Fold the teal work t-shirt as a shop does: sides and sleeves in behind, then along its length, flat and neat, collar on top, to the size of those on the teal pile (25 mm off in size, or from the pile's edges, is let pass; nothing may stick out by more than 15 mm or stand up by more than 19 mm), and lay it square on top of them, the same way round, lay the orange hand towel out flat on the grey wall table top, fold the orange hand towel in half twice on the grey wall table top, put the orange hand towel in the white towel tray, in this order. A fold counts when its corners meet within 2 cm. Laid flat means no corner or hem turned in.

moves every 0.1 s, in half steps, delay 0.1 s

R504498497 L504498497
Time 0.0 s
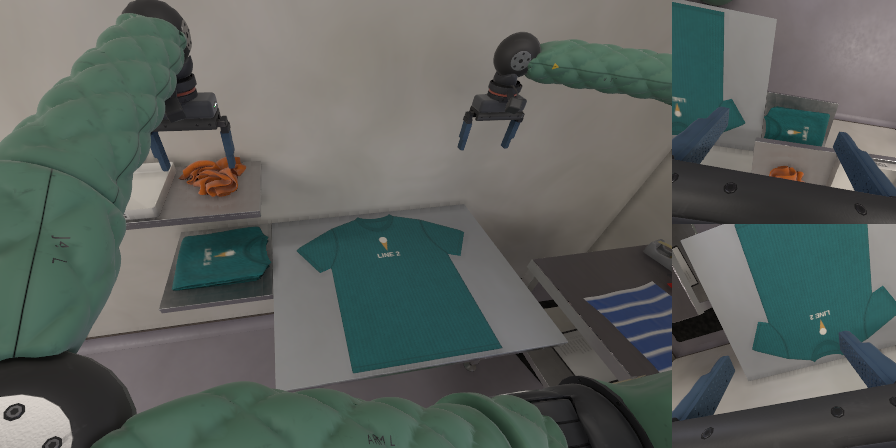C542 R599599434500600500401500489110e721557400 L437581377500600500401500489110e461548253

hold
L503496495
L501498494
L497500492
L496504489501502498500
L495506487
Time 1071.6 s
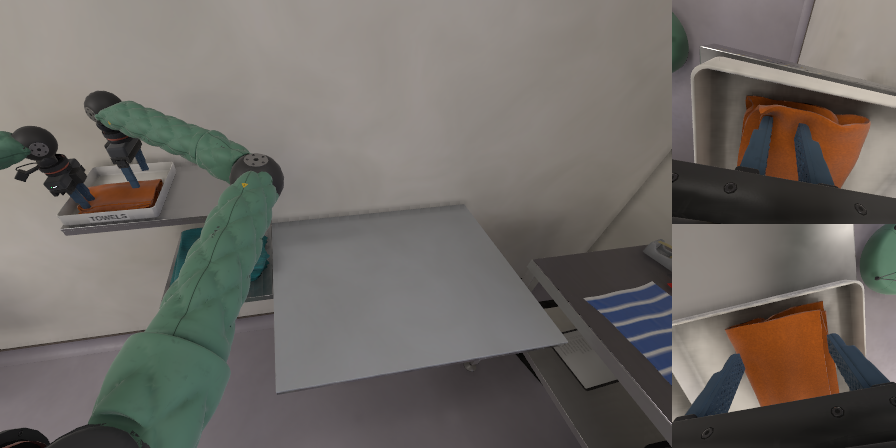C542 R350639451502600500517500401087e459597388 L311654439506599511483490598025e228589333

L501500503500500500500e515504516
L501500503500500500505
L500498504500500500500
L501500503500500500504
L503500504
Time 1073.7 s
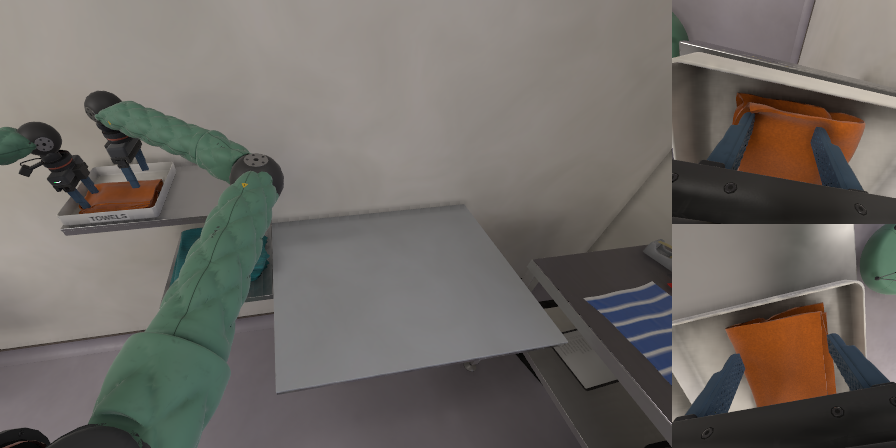C542 R350639451502600500517500401087e459597388 L310654443506599509483492598060e230588336

L501500503
L501500503500500500505
L501500503
L502500505500500500505
hold
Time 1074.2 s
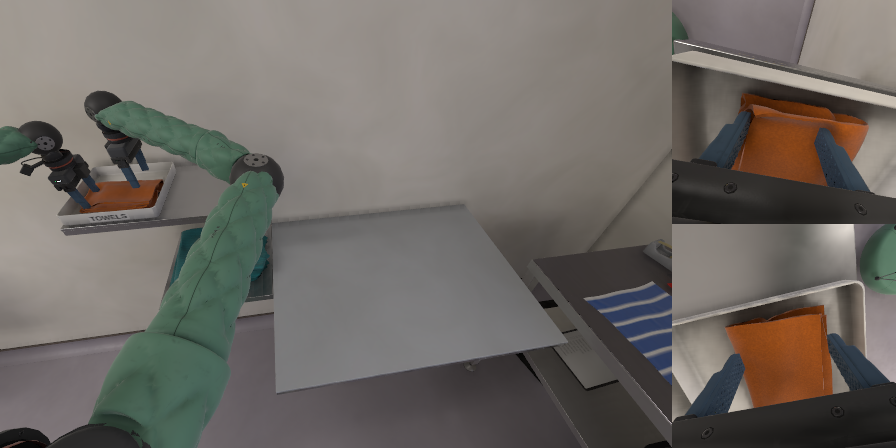C542 R350639451502600500517500401087e459597388 L309654444506599509483492598073e231589336

L503498504498498499500
L502498501
L503500499500500500500
hold
hold
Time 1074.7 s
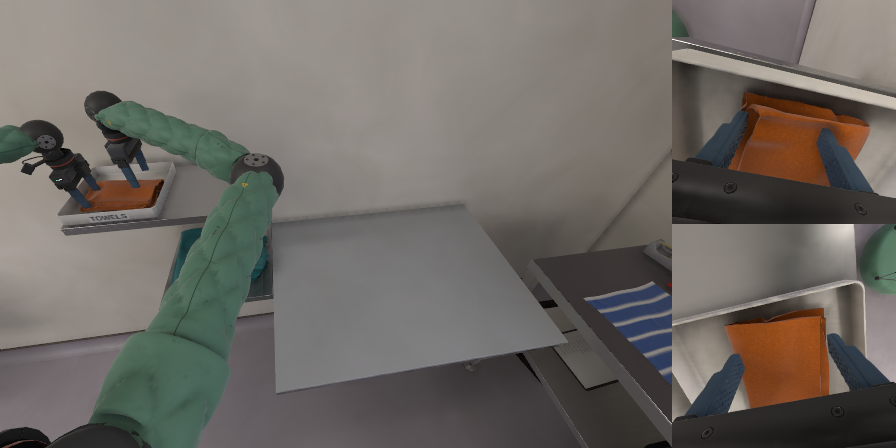C542 R350639451502600500517500401087e459597388 L309654445506599508483493598073e231589337

L504494497
L504490497
L503486499
L501480498
L502474496498500499500
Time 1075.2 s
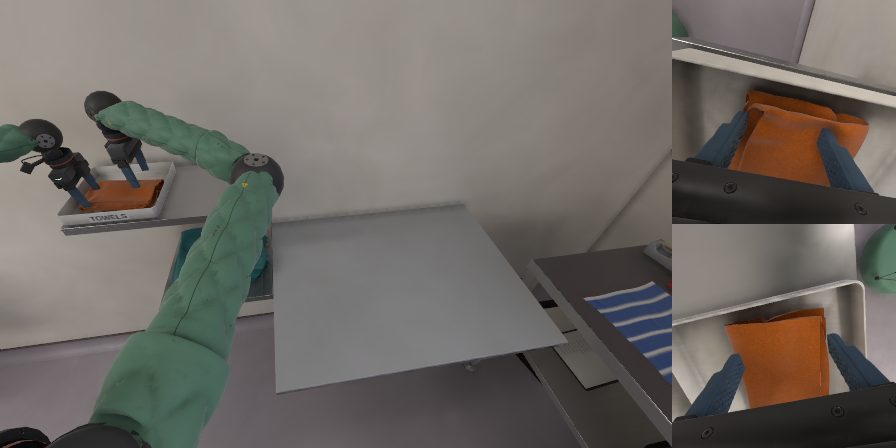C542 R350639451502600500517500401087e459597388 L309652445506599508483493598073e231588337

L503470495e516492514
L504468495497500501500
L504466497497500501500
L504472497496500498500
L502478496
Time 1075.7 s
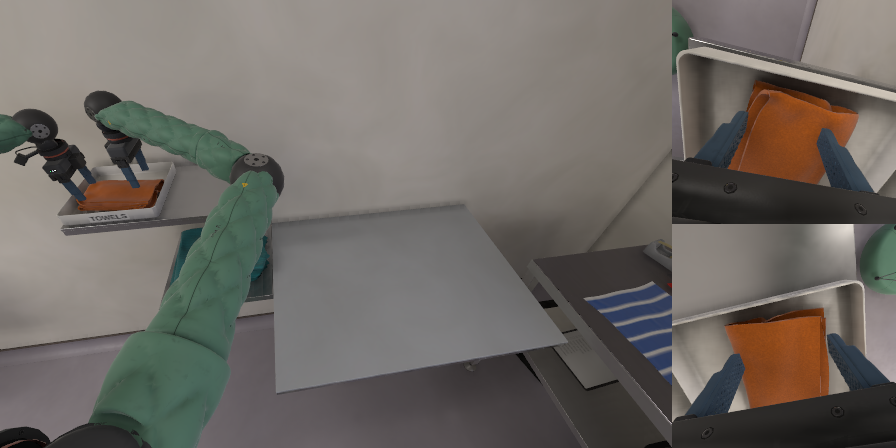C542 R350639451502600500517500401087e460597388 L309645445507600506483495598073e232585337

L502482496
L504486497499500502500
hold
hold
hold
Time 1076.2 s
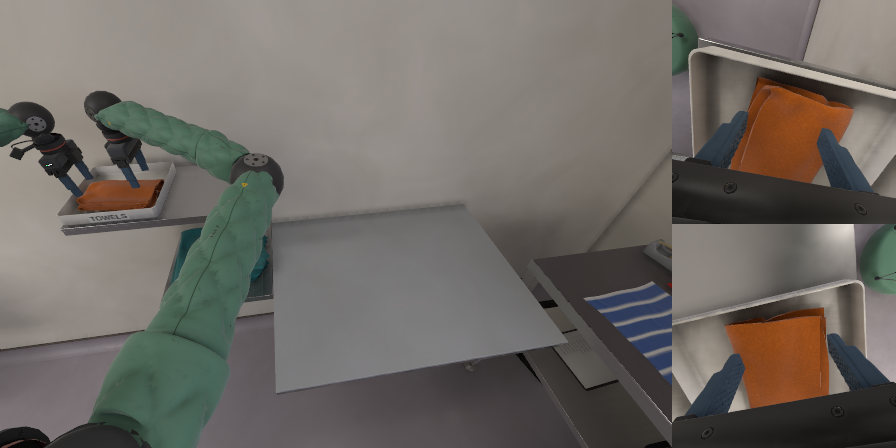C542 R350639451502600500517500401087e460597388 L309643445507600505482496598073e232584337

R503494493502500501500 L503490493
R506490487504500502500 L503482488502500501504
R508488477506500501500 L508478479504500500500
R511486468506500501500 L510476469504500500508
R514488456506500501500 L511478459504500500500
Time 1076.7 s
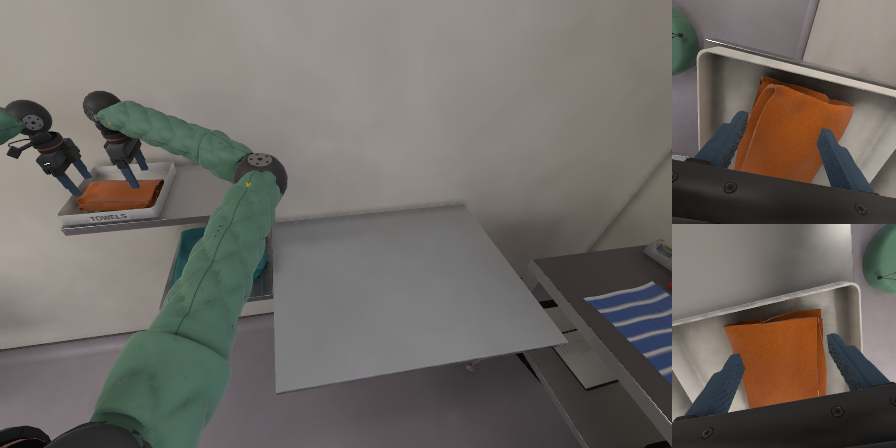C542 R351638449502600503517503401087e464596387 L310640442507600507483494598081e230582334

R519488449506500501500 L513480453504500502500e492492489
R519492447508500502500 L515484450505500503500
R520492448508500502503 L517484450508500502505
R519494447507500503500 L515490450506500501500
R519494447507500503500 L515492450506500501500
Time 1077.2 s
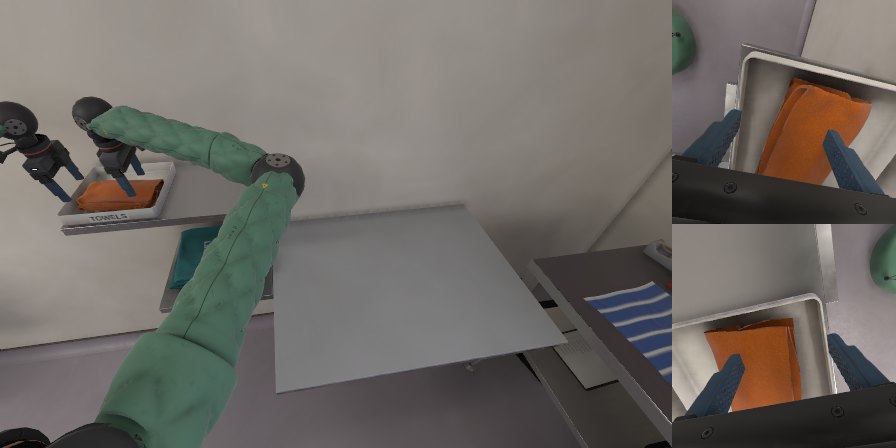C542 R355636436501599510517510402087e474596385 L313636430506599513483488598086e224580327

R519496447506500501500 L516492448506500501500
R519494447506500501500 L516492448506500501503
R516494452 L513492453e494500493
R514496460504500502500 L513494462502500501500e497498496
R512498470 L510496474502500501500
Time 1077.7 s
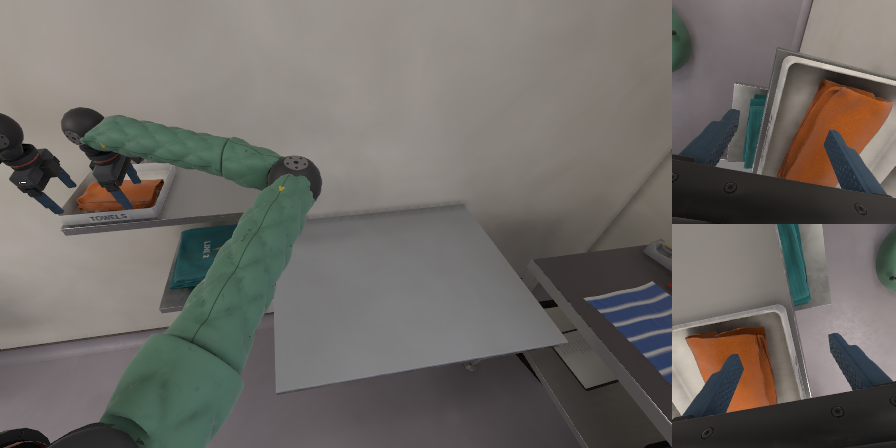C542 R359635423499599516517516403090e482596384 L316635418505598517483484597089e220579322

R510498478503500499500 L508498479502500501500
R508496488
hold
R502498496
hold
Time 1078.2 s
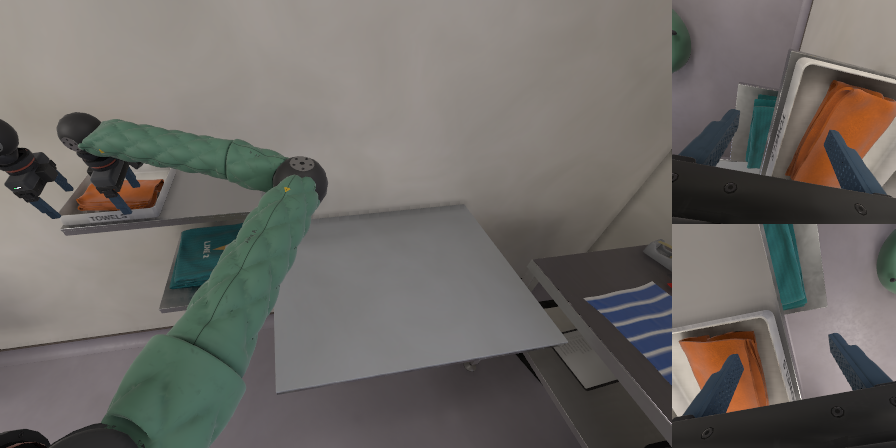C542 R361635420499598518517518403090e484595383 L317635415504598518483483597089e219579321

L504496495
R509496491502500501500 L503496488502500501500
R516494481504500502500 L503494479504500500500
R524492472505500503500 L504492469506500501500
R530492465508500502500 L504492460508500502500
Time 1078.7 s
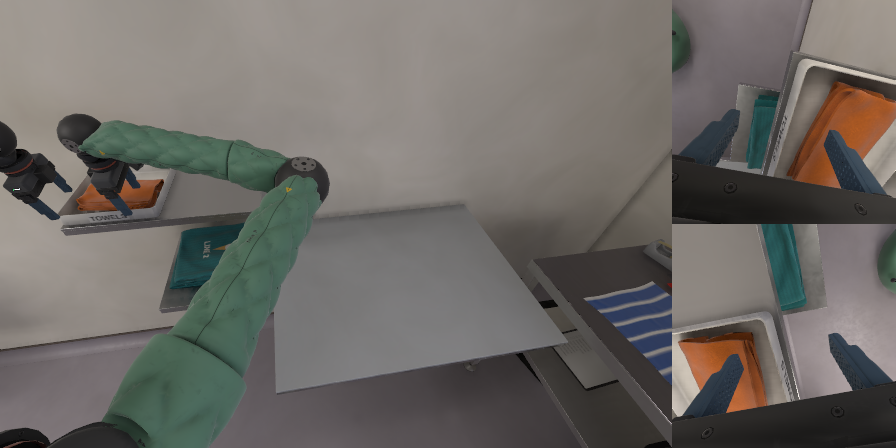C542 R362635418499598519517519403090e487595382 L317635412505598520483481597089e217580318

R537490455510500502500 L502492448512500503500
R542490449513500502500 L501490441512500503500e479500470
R546490444513498502500e546496482 L501490436513500502500e480500468
R545490446513500502500e547496480 L502488439513500502500e478502467
R545490446512500503500e547500480 L501490436512500503500
